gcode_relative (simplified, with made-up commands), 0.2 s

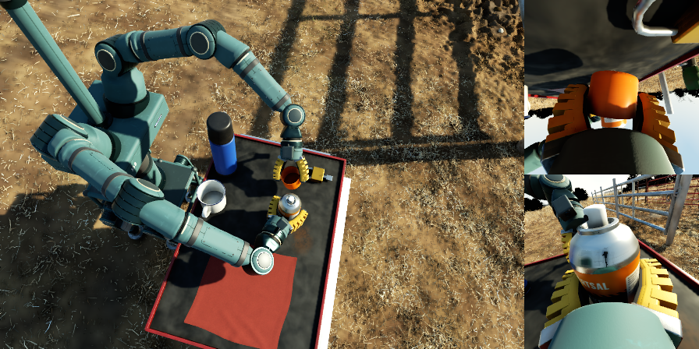R 752 -170 80, 26 95 -15, 96 -26 0, 61. L 735 -68 69, 21 -77 -61, 96 5 27, 58. Camera 738 -527 936, -10 46 -88, 97 25 2

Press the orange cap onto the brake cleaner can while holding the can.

T1 G91 G1 X0.0 Y0.1 Z0.0 A0.0 B0.0 C0.0 S51.9
T2 G91 G1 X-4.8 Y11.6 Z8.9 A5.7 B-10.7 C-8.8 S48.4
